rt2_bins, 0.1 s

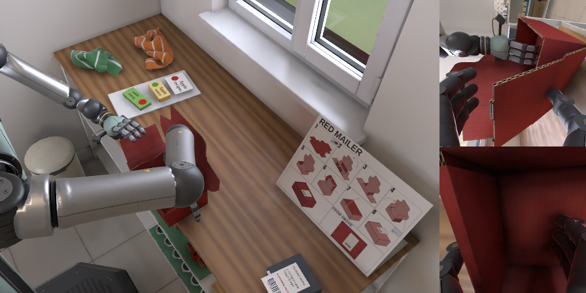R 504 -121 25, 1 -9 -100, -2 100 -9, 110, tips 0 -65 145, 23 63 146, 0 62 146, -23 62 147. L 470 125 122, 27 -95 -13, -4 12 -99, 97, tips 0 58 145, 23 -56 147, 0 -56 147, -23 -56 147. Base. Camera 177 -777 1176, 37 53 -76, 82 -58 0

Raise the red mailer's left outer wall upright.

0 128 128 128 128 128 128 34 128 128 128 128 128 128 128 128 128 128 128 128 131 125 128 117 125 117 64 128 127 128 128 128 128 128 128 128 128 128 128 128 128 128
